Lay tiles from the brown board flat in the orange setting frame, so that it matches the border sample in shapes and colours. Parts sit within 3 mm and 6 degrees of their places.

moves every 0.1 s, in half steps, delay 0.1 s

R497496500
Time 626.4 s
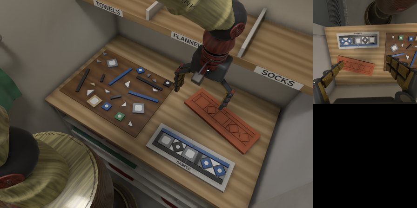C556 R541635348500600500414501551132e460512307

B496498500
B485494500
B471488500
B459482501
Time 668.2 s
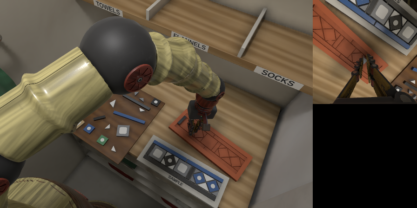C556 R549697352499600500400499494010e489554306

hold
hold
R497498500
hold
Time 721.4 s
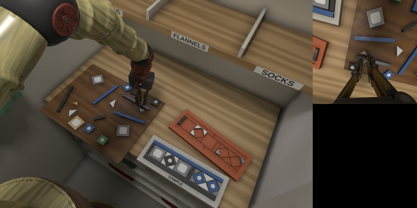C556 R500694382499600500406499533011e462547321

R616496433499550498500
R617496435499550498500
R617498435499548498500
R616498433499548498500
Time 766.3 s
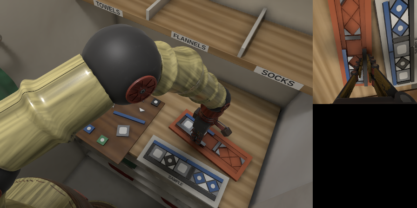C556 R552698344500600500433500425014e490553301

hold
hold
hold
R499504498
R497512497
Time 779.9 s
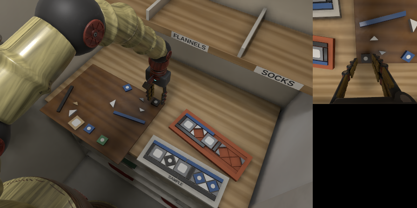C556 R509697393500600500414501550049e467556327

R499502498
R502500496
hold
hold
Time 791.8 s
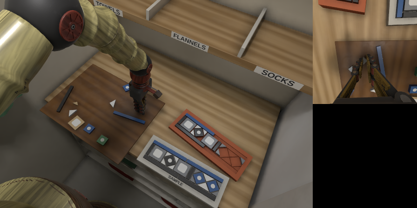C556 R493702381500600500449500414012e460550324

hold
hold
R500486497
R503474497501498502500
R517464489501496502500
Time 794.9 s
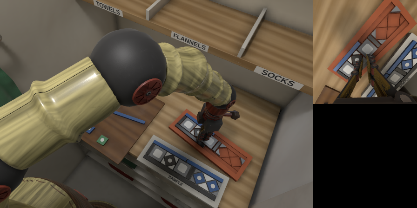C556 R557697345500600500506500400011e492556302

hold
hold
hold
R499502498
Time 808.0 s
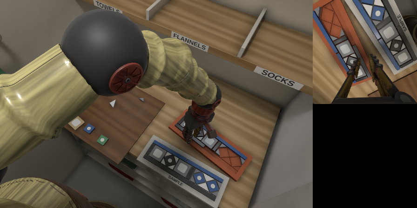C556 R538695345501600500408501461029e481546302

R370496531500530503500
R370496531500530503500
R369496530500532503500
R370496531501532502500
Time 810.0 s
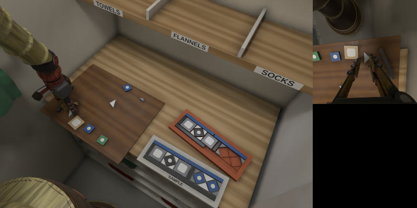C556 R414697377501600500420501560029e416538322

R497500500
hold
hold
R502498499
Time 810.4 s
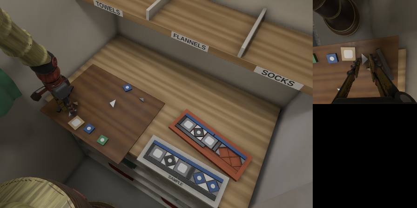C556 R413698377500600500420500560029e416539322

hold
hold
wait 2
R505496496
hold
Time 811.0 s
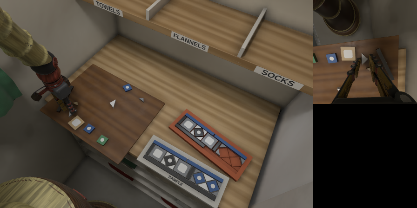C556 R413698377500600500420500560029e416539322

hold
hold
R500508497
R500518497500502500500
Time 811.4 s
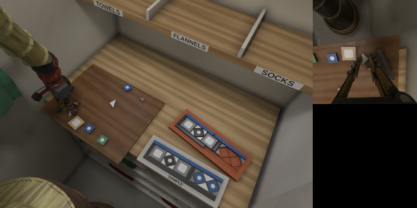C556 R414699377500600500420500560029e416539322

R500518497
R502512499
R502506496
hold
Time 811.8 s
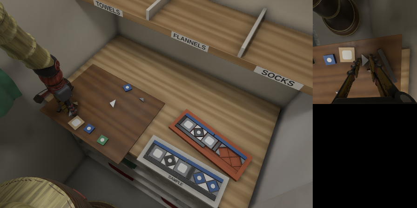C556 R414702377500600500421500561029e416542324

hold
R500496497500500500488
hold
hold
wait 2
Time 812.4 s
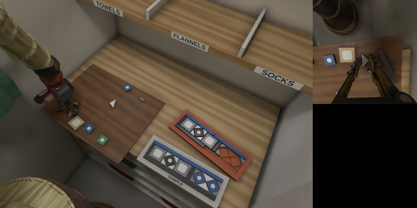C556 R414702377500600500421500561024e416542324

hold
hold
hold
R500486497500500500497
R503472497
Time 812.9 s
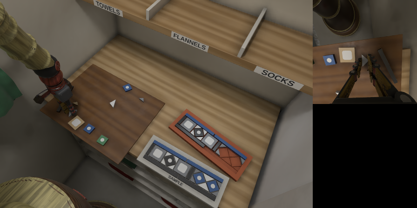C556 R414702377500600500421500561019e416541324

R519462492500504500500
R541460484500512500500
R573470476500520500500
R599484466500528500500
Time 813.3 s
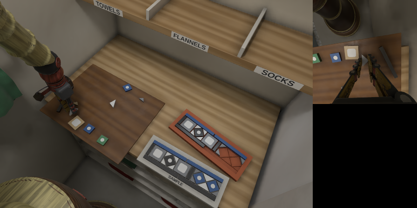C556 R420695375500600500424500565019e421536319

R615494460500532500500
R620496461500534500500
R620498461499534498500
R621498458499534498500
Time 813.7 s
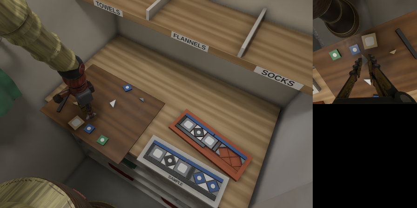C556 R444694367499600501442499581019e435534314

R621498458500534497500
R621498458500534497500
R621498458499534498500
R622498460499536498500
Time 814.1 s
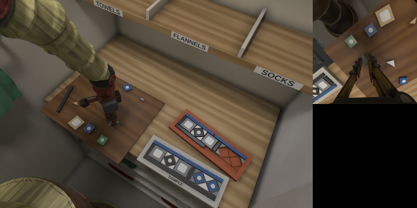C556 R470694359499600501464499593019e449535310

R623498461497536497500
R622498460497534497500
R622498460500534497500
R622498460500534497500
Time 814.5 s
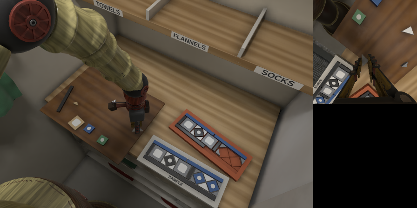C556 R496694351499600500489500599019e463537305

R622498460497534497500
R623498461497534497500
R622498462500534497500
R620498461500534497500
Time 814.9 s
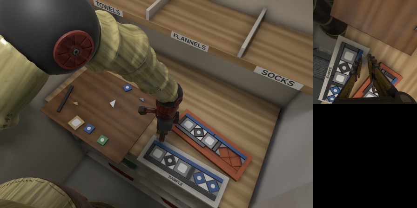C556 R522694342499600500514500599019e477541300

R622498462499534498500
R622498462499534498500
R622498462499534498500
R620498461500534497500
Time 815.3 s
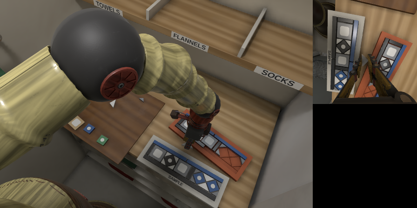C556 R548695334498600500538500593019e490549295

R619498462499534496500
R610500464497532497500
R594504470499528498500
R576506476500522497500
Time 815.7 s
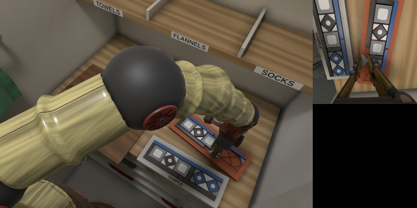C556 R573695326499600500559501581019e502558291

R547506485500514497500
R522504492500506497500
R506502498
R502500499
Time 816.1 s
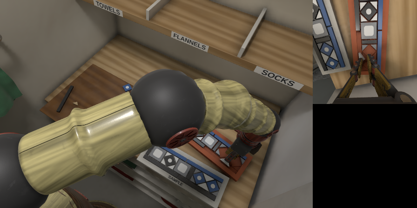C556 R582697323499600500566500575016e506562290

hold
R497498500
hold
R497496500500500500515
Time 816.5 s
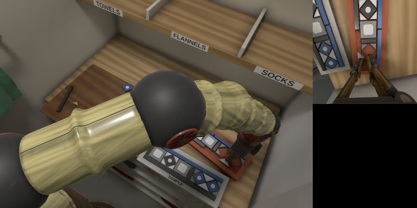C556 R582698323500600500566500575016e506563290

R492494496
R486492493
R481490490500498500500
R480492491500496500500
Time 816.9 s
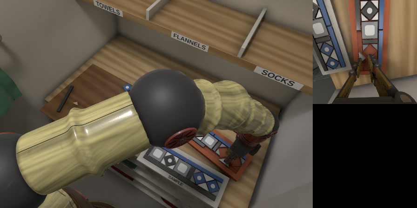C556 R581697322499600500566500575026e505562289

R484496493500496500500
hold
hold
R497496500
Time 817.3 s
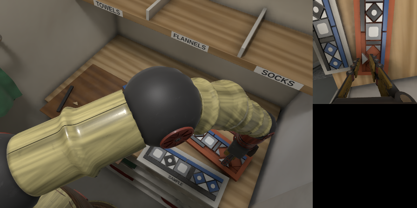C556 R579697321499600500564500577031e504560289

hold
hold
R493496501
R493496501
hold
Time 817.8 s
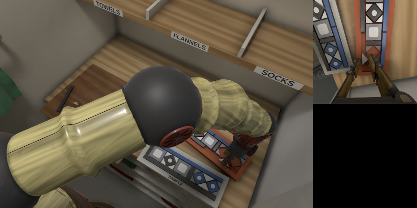C556 R578697322499600500564500577031e504559289

hold
R500506497500502500500
R502516496500504500500
R500518497500504500500
R499512498
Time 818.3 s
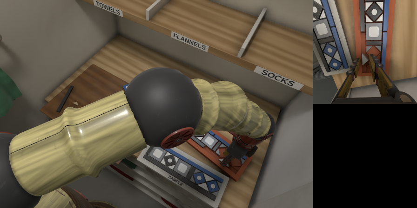C556 R578699321499600500565501576031e505562289

R497504500
hold
hold
R497496500502500499486
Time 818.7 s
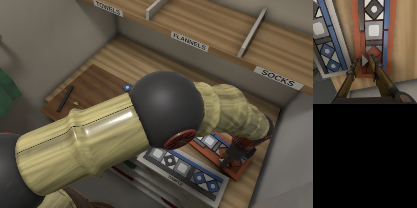C556 R578701321499600500566500575031e505562289

hold
hold
hold
hold
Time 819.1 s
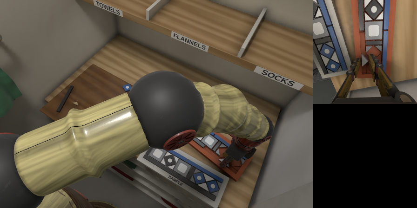C556 R578701321500600501566500575028e505562289

hold
hold
hold
hold
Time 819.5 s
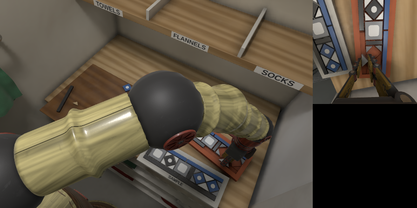C556 R578701321500600501566500575020e505562289

hold
R497488500
R499482498
R505484503
R509490508
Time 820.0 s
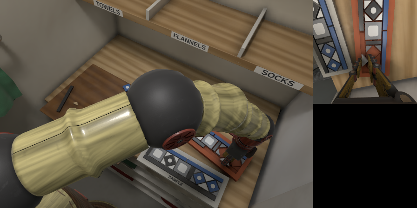C556 R579699321500600501566500575020e505561289

R510496510
R509500508
hold
hold
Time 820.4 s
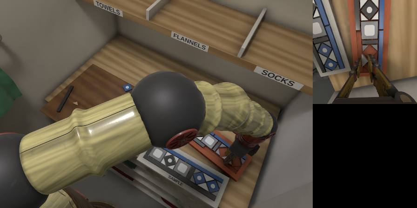C556 R581699323499600501566500575020e506563290

R499494498
hold
hold
R497500500
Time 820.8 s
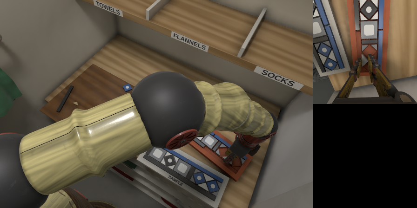C556 R581699323500600501566500575020e506563290

R496502498
R496504498
R497502497
R499500498
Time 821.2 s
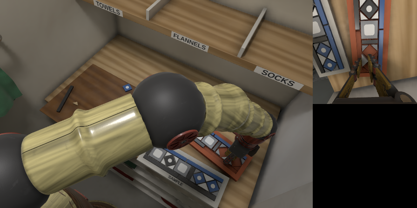C556 R581701323500600501566500575020e506564290

hold
hold
hold
R497496500499500498512
hold
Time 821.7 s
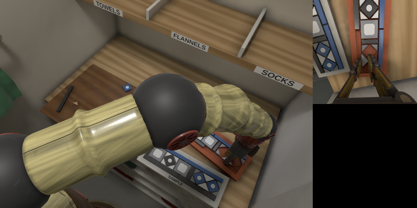C556 R581701323500600501566500575020e506564290

R497496500500500500500
hold
hold
hold
